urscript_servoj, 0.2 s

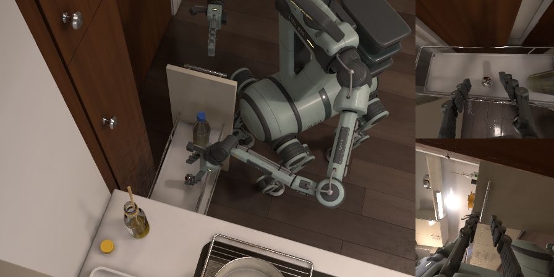R joints 58 110 -110 136 -154 -43 -68, 332 -209 312, 55 84 -4, -3 -2 -100, 27. L joints 61 47 -80 109 51 -60 -144, 587 110 140, 43 -25 -87, -51 -86 0, 68. Torso joints 221. Camera 856 737 1762, -21 -39 -90, -88 47 0
servoj([1.0081, 1.9136, -1.9160, 2.3693, -2.6791, -0.7507, -1.1789]) # right
rq_move(196) # right
servoj([1.0642, 0.8251, -1.3945, 1.9044, 0.8837, -1.0503, -2.5161]) # left
rq_move(105) # left
set_torso([0.221])

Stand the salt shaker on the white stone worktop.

servoj([1.0486, 0.8169, -1.4018, 1.8848, 0.8673, -1.0306, -2.5173]) # left
